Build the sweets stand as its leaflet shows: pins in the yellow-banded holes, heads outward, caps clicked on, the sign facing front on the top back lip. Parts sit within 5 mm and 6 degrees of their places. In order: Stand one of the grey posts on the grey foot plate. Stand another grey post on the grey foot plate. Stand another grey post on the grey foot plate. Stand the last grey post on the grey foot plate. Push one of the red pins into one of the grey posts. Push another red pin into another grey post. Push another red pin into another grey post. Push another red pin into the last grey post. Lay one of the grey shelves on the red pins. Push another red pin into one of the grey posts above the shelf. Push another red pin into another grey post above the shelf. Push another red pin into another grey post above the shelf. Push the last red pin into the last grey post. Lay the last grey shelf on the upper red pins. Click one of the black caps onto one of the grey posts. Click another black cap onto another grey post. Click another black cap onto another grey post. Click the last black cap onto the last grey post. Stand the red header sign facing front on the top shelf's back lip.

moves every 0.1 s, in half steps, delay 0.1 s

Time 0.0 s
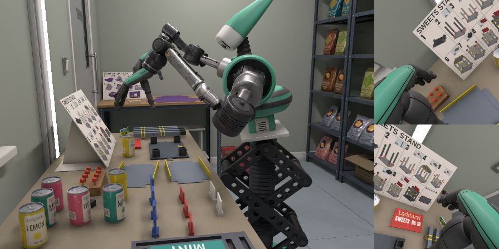C511 R455521624500600499401500512096t515488623i521606624m504606625r487607622l472604602e508498698 L455542533500600500599499489096t515512623i521394624m504394625r487393622l472396602e532542486

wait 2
L500498503
L498496504502502499500
L496494508
L494494512503504500500
L492492516504504499500
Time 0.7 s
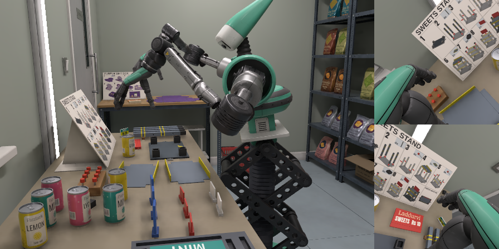C511 R455521624500600500401500512096t515488623i521606624m504606625r487607622l472604602e508498698 L454541534501600500599499488096t515512623i521394624m504394625r487393622l472396602e531541486

L490490520504504499500
L488486521504506499500
L487484524504506499500e476490507
L487482526504506499500e476484507
L487478526504508499500e476480507
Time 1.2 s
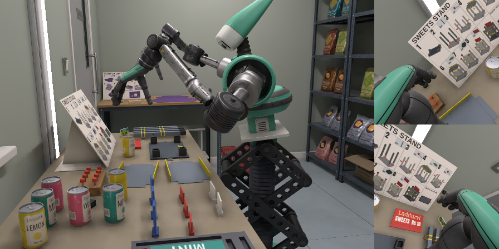C511 R455522624500600500401500512096t515488623i521606624m504606625r487607622l472604602e508498698 L451538540502600504598499483096t515512623i521394624m504394625r487393622l472396602e526540487

L486476529504508499500e474476509
L486474529503508498500e473472507
L486472529502506499500e473468510
L487468526502506499500e477466506
L487466526502506499500e479460508
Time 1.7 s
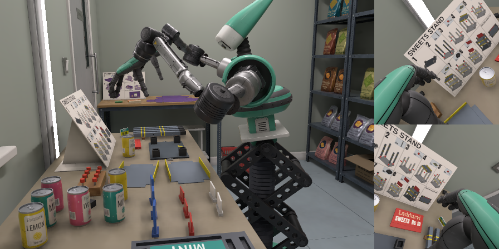C511 R455521624500600500401500512096t515488623i521606624m504606625r487607622l472604602e508498698 L448531547504600506597497476096t515512623i521394624m504394625r487393622l472396602e519533490

L489466523500504500500e480460510
L490462520498504501500e483454510
L492462516e489456505
L491460511497500500500e490452507
L490460507496498501500e495450506
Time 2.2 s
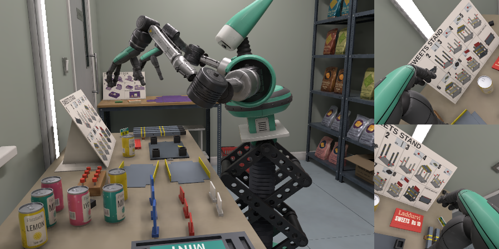C511 R455522624500600500401500512096t515488623i521606624m504606625r487607622l472604602e508498698 L445522553505600505596497473096t515512623i521394624m504394625r487393622l472396602e514522492

L492458503497498502500e501446504
L496460498497496502500e502454503
Re503498500 L495458493497494502500e505454504
L496458491497492502500e510456503
Re497504500 L498462487497492502500e512460503
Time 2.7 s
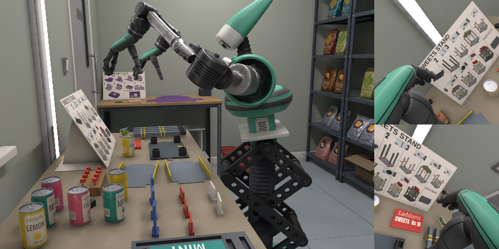C511 R455522624500600500401500511096t515488623i521606624m504606625r487607622l472604602e508497698 L443511552504600501597497477096t515512623i521394624m504394625r487393622l472396602e514509493

L498460484498492504500e516460501
L500466483498492501500e516466501
L500464483500492503500e514468502
L502470482500492503500e516472501
L502474482500492503500e514480500
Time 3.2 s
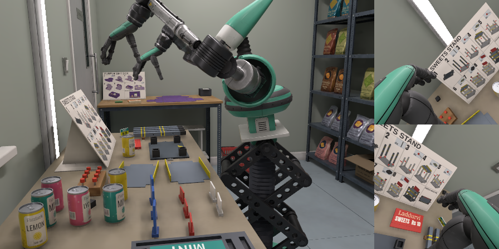C511 R455522624500600500401500511096t515488623i521606624m504606625r487607622l472604602e508497698 L442502548502600500599498484096t515512623i521394624m504394625r487393622l472396602e517499494

L501474484500494503500e513480501
L501480487500494503500e510486500
L503484490e510488500
L503490493500498500500e507492500
hold
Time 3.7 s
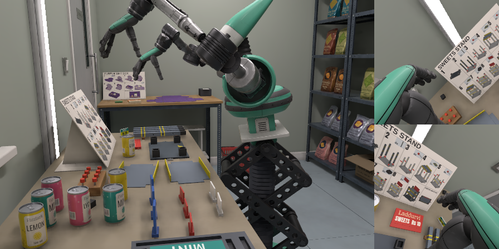C511 R455522624500600500401500512096t515488623i521606624m504606625r487607622l472604602e508498698 L443497544500600500599500489096t515512623i521394624m504394625r487393622l472396602e521495494

hold
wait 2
Li501500500r500507501l500501501
Li502500500m501500500r500533498l501518507
Lm502500500r501561474l505549500
Li502500500r502553453l507562474
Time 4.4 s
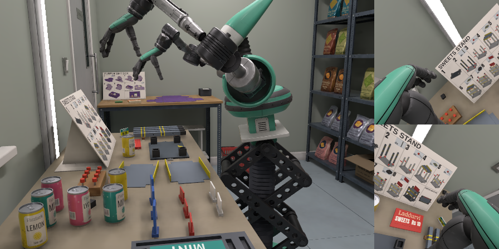C511 R455521624500600500401500511096t515488623i521606624m504606625r487607622l472604602e508498698 L443496544500600500599500489096t515512623i522395624m504394625r487406623l472401605e521494494

Lr500527452l505541454
Lr501506475
Ll500499483
Lr500500498l501500497
Lr500500498l501500498
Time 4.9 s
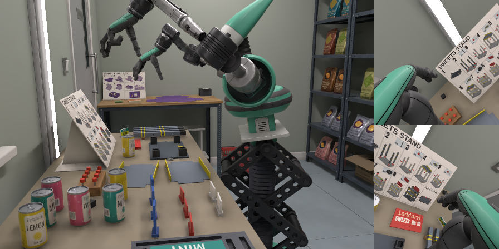C511 R455521624500600500401500511096t515488623i521606624m504606625r487607622l472604602e508498698 L443496544500600500599500489096t515512623i524395624m506394625r490460570l478461564e521494494

R502502496496500498500 Lr500500498
R506506488489502495500 Lr500500498l500500498
R512510479481504491500e498506501 Lr500500498l500500498
R516514471472506485500e500510507 Lr500500498l500500498
R521516460463508480500e503510510
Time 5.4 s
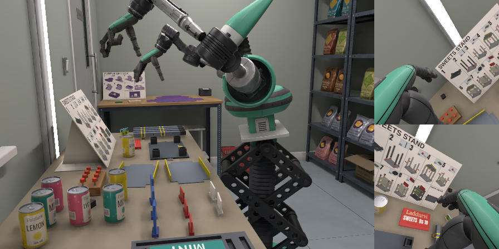C511 R457523620504599490401506513096t515488623i521606624m504606625r487607622l472604602e508499698 L443496544500600500599500489096t515512623i524395624m506394625r490460567l479461561e521494494

R527518451457510474500e501516512
R534514444450516467500e498522511
R540506439442520460500e500524514
R545496436435526450500e500528514
R547482435433530440500e502530516
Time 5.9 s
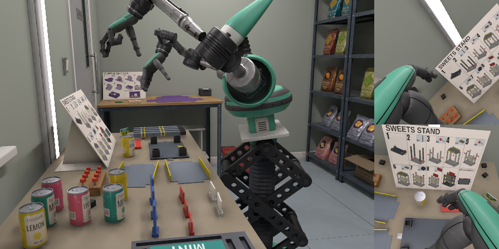C511 R466526604526580446410540516096t515488623i521606624m504606625r487607622l472604602e508503701 L443497544500600500599500489096t515512623i524395624m506394625r490460566l479461560e521494494

R544468437430536430500e503526515
R537450442429540418500e506528518
R527436451428544406500e506532518
R512422462427546395500e507538520
R492412479428548385500e508536519
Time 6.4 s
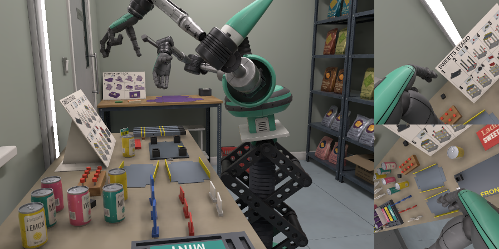C511 R475511587529506405464593495096t515488623i521606624m504606625r487607622l472604602e509510705 L443496544500600500599500489096t515512623i524395624m506394625r490460566l479461560e521494494

R466404497428546375500e512538523
R440402519426546369500e512534521
R413408540424544365500e514532520
R392420562422542366500e517526520
R380442583422542374500
